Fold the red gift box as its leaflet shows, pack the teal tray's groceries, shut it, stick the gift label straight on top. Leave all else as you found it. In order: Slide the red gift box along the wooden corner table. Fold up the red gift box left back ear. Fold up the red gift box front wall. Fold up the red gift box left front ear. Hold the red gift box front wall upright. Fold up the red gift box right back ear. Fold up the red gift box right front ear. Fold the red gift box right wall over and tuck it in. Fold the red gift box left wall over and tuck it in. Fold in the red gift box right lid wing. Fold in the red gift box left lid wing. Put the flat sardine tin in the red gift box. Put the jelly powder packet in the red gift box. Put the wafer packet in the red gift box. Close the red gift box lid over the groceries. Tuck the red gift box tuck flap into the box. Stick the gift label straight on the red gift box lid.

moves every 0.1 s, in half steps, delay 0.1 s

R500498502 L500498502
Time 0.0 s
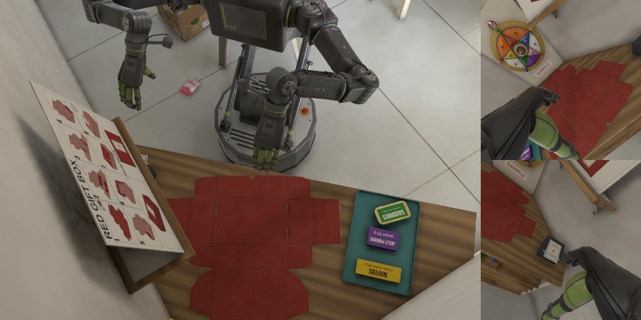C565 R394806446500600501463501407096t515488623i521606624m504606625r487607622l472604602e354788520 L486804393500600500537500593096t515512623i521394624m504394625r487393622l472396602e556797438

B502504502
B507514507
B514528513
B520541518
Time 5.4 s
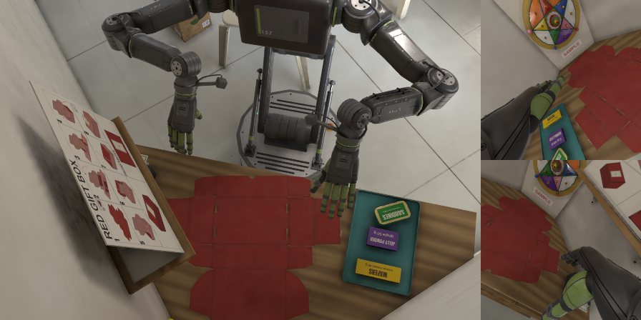C565 R434806408500600501475501403096t515488623i521606624m504606625r487607622l472604602e382773480 L532804366500600500526500597029t560399576i526360601m504350605r483357599l462381591e604782423

Lt490526513i490568528m500587510r504569518l504536515
Lt480539508i494580516m502596473r507598487l513571499
Lt468545496i499560502m503565452r507580453l516572468
Lt475533493i502531496m502524462l507543455
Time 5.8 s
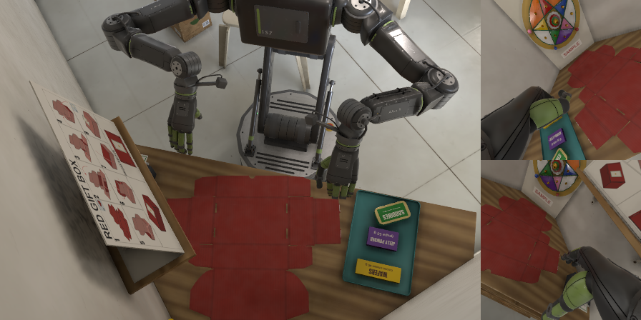C565 R434806408500600501475501403096t515488623i521606624m504606625r487607622l472604602e382773480 L532804366500600500526500597000t538435587i516442627m505452592r489454593l473451593e604782423

Lt485518494i501509498r501506474
Li500503499m500501494r500500492l503499489
Lt497502499l501499496
L496498502500502500500i500502499m500500497
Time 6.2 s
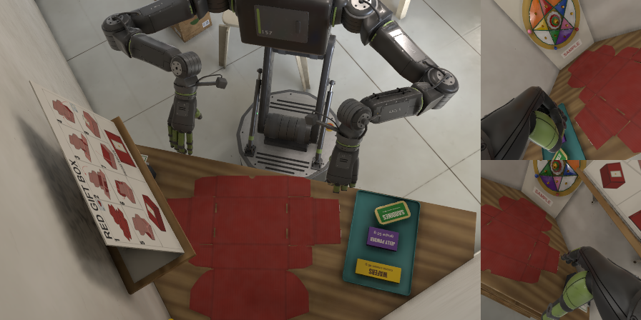C565 R434806408500600501475501403096t515488623i521606624m504606625r487607622l472604602e382773480 L532804366500600500526500597000t523454581i517451625m506456576r490460566l478461561e604782423

L486502501498506502500t498502499i500501500l500500499
L470510497496514504500i500501500e487518493
L454516495493522505500e475532487
L440522494493528507500e469546487
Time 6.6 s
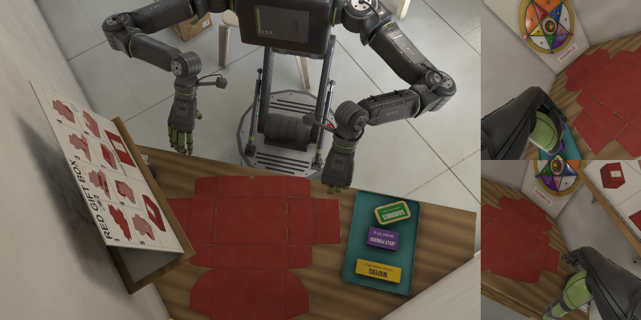C565 R434807408500600501475501403096t515488623i521606624m504606625r487607622l472604602e382773480 L526807365497600498535503594000t521455580i517452625m506456575r490460566l478461560e601785421

L428528494491534511500e465554488
L418534495486536515500e461564492
L414536497484536516500e456576497
L416540497482536520500e453584505
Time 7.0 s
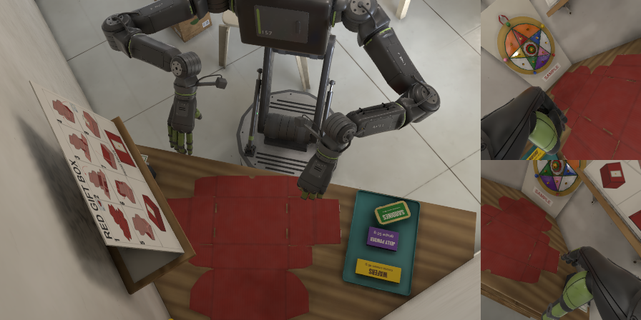C565 R434806408500600501475501403096t515488623i521606624m504606625r487607622l472604602e382773480 L508814363486599491558515580000t521455580i517452624m506456575r490460566l478461560e592799419

L420544498479532524500e452594517
L428546496477526526500e451598527
L440548496475520524500e452598537
L454552495475514524500e453596549
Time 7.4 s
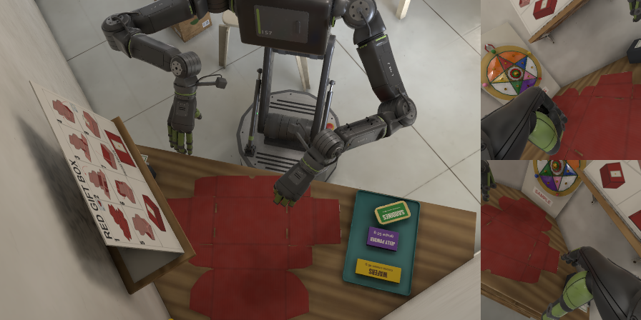C565 R434807408500600501475501403096t515488623i521606624m504606625r487607622l472604602e382773480 L491824362466592481568538563000t521455580i517452624m506456575r490460566l478461560e582819425

L469554493476506522500e454590557
L483560492478498518500e457582564
L497564492480494514500e461574566
L509562495483490512500e467562567
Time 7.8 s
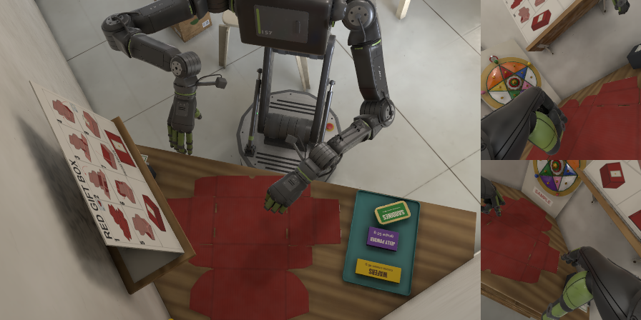C565 R434807408500600501475501403096t515488623i521606624m504606625r487607622l472604602e382773480 L486836359454582467562556555000t521455580i517452624m506456575r490460566l478461560e573837438

L516560498485488506500e471550563
L518552500490488503500e474538554
L518544500492488503500e479530542
L514532501494492501500e487520531
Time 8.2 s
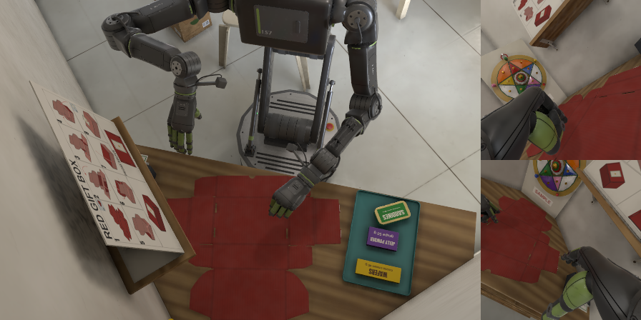C565 R434807408500600501475501403096t515488623i521606624m504606625r487607622l472604602e382773480 L490848358454577456554564555000t521455580i517452624m506456575r490460566l478461560e568846451

L510518503496496500500
L504504502
hold
hold
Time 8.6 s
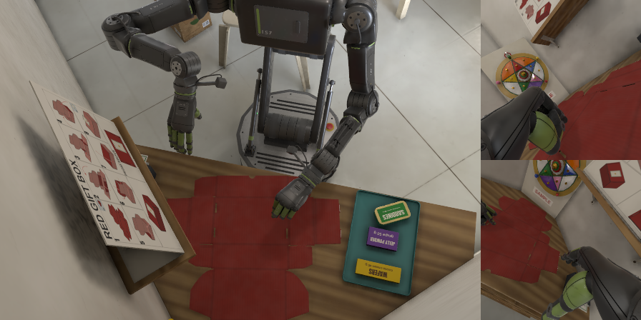C565 R434806408500600501475501403096t515488623i521606624m504606625r487607622l472604602e382773480 L491851358455577454554564555000t521455580i517452624m506456575r490460566l478461560e568848453

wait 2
L502496502
L504494502
hold
L502498502
hold
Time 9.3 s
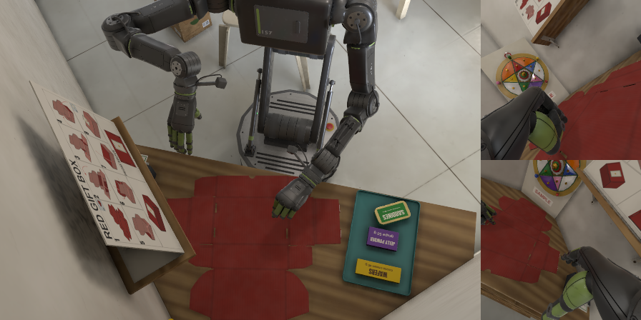C565 R434807408500600501475501403096t515488623i521606624m504606625r487607622l472604602e382773480 L491851358455577454554564555000t521455580i517452624m506456575r490460566l478461560e568848453

hold
Rt505503501i500503499
Rt534524502i501513494m500508499r500503499
Rt557554489i503522488m500522494r499512496l498504497
Rt553580469i505532477m500535486r497525488l494507495
Rt516589453i505526479m500532484r496528484l491513489
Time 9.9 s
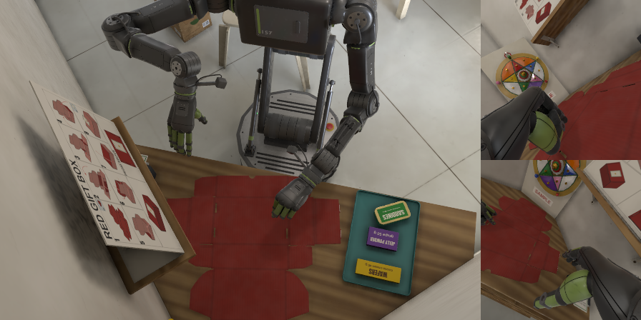C565 R434807408500600501475501403085t561521621i523621617m504621622r487614619l471605602e382773480 L491851358455577454554564555000t521455580i517452624m506456575r490460566l478461560e568848453

Rt486567460i503515487m501522486r497520486l490516486
Rt478537477i501505494m501513489r498511491l493511489
Rt491511492i499498502m500505495r499504496
Rt497495504i493477518m499481513r500493506l499501499
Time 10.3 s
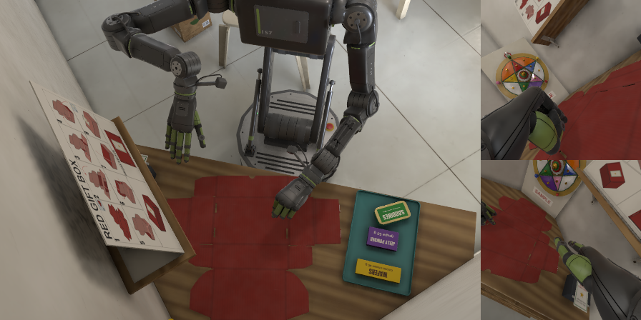C565 R434806408500600501475501403030t560601576i527641600m505651605r483640603l461618591e382773480 L491851358455577454554564555000t521455580i517452624m506456575r490460566l478461560e568848453

Rt494479512i490444528m499432520r502456519l502480511
Rt482465512i493421522m501401489r505413501l510440508
Rt470456502i497430507m502419459r506413463l516424480
Rt471464494m503459452r505445449l512445460
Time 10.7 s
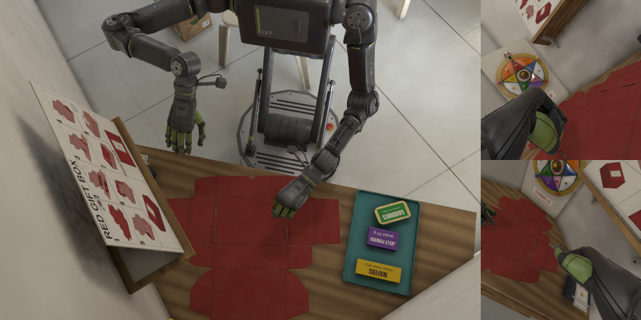C565 R434807408500600501475501403000t548577588i517577629m504565614r486573617l468577604e382773480 L491851358455577454554564555000t521455580i517452624m506456575r490460566l478461560e568848453

Rt481477496i501484497l509479461
Rt491490497i500495499
Rt495497496i500497499m500499497r500500494l501500494
R504498500t497498498i500497499r500501495
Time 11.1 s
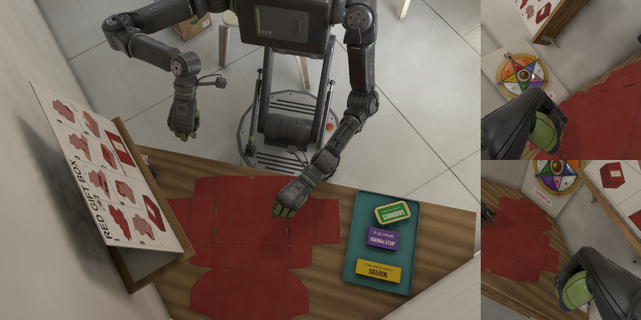C565 R434806408500600501475501403000t524546583i517550625m506544575r490539570l477539561e382773480 L491851358455577454554564555000t521455580i517452624m506456575r490460566l478461560e568848453

R510496497496498498500t498498498
R521492492493492493500
R534486485489488487500e500496500
R546480479484484480500e500498500
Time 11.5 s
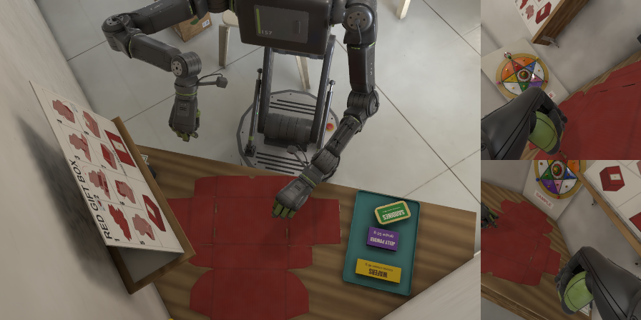C565 R437806406504600497478498402000t522544581i517548625m506543574r490540566l478539560e382773479 L491851358455577454554564555000t521455580i517452624m506456575r490460566l478461560e568848453

R557470474478478476500e500502500
R567462475475474473500e500502500
R575452476469472469500e498500504
R578444482467470466500e500500502
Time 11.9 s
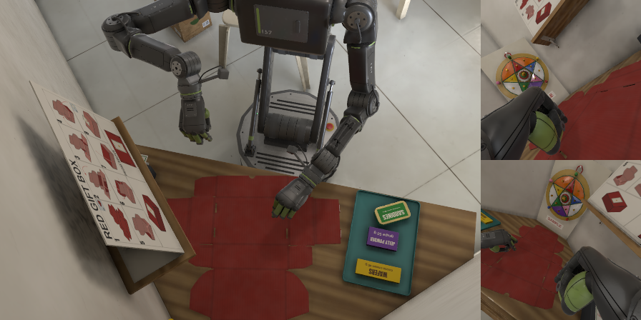C565 R451799399524596484493485401000t521544580i517548625m506543574r490540566l478539560e382773479 L491851358455577454554564555000t521455580i517452624m506456575r490460566l478461560e568848453

R579432490466468464500e500500502
R577424498466466462500e500502502
R572422506466468462500e500506500
R563418513468470464500e500508498
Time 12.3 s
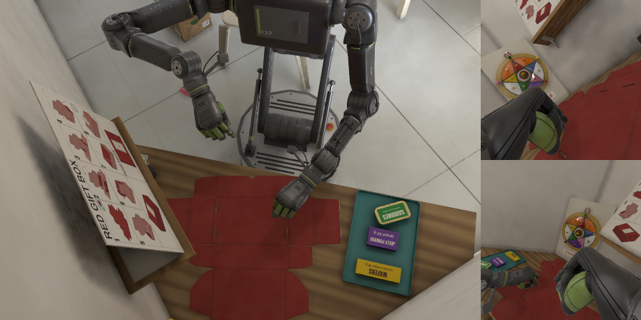C565 R468784397553579471509460409000t521544580i517548625m506543574r490540566l478539560e382773480 L491851358455577454554564555000t521455580i517452624m506456575r490460566l478461560e568848453

R554420520468470464500e500504500
R544428525471474469500e500504500
R533434528475478473500e500504500
R525444527478480476500e500504500
